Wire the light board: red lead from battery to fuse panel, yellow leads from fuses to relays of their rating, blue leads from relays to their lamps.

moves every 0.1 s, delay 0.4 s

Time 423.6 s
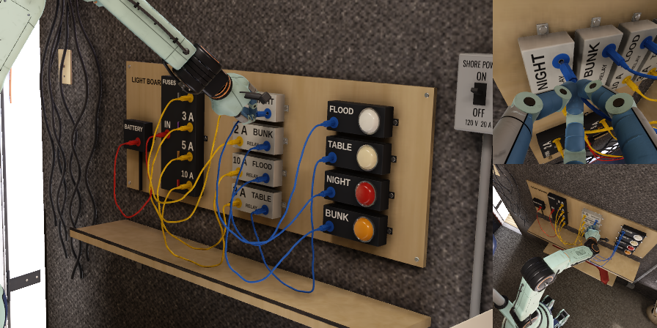C510 R501548699542541581436576494000t500496648i506504650m493504650e408475622

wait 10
R499500499
R497500498
R497500498
Ri486491492m514492492
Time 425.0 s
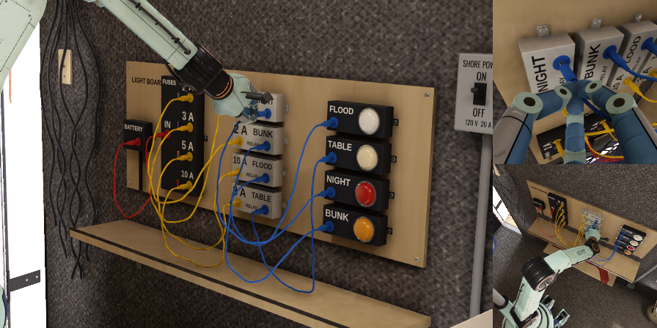C510 R501548700542541581436576494000t500496647i506505650m493504650e409475622

R501500500t500509495i485491491m515491491
R502500501t500510495i484490490m516490490
R502500502t500511494i483489489m517490489
R502500502t500508496i486491492m513492492
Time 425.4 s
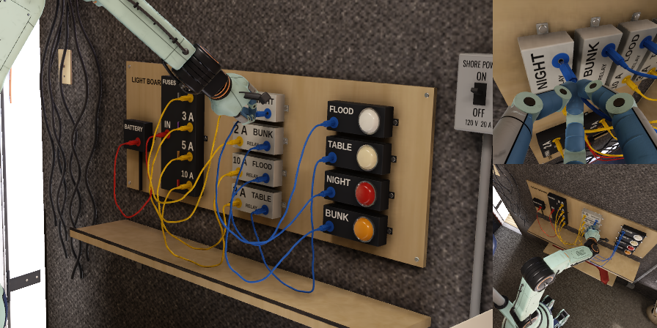C510 R501548699542541581436576494000t500496648i506504650m493504650e408475622

R502500502
R502500502
hold
hold
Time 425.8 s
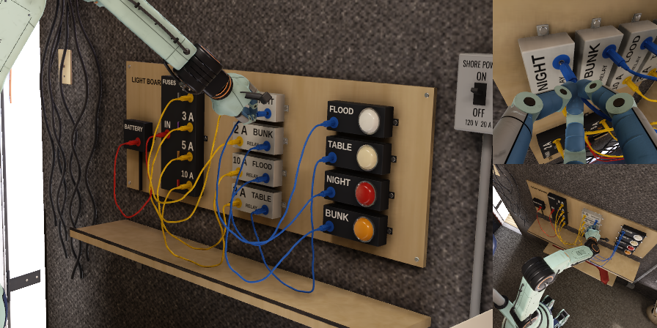C510 R501548699542541581436576494000t500496647i506504650m493504650e408475622

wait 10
R504500504
R507500507
R508500508
R509499508
R509500509501500499500i487490492
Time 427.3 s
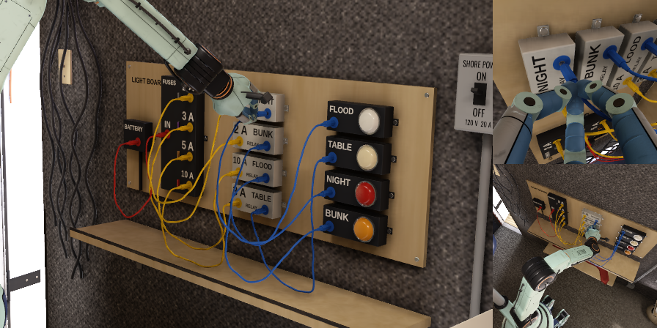C510 R501548700542541581436576494000t500496647i506505650m493505650e409475622

R510501510
hold
R505502507
R497502499t500508496i486490491m514491492
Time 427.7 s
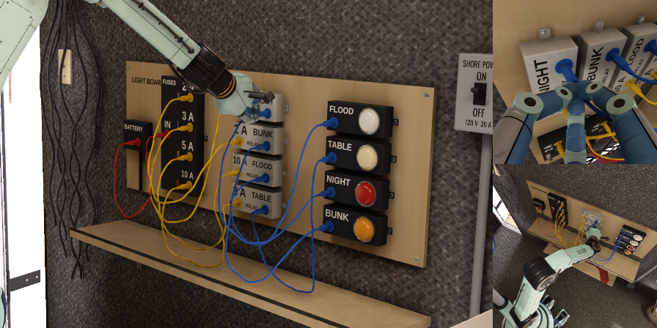C510 R503548701541541581436576494000t500497647i506506650m493506650e410476623

R493501495i487491492m514492492
R493501494500500500500i486491492m514492492
R494501495t500510495i485490490m515491491
Ri484490489m515490490
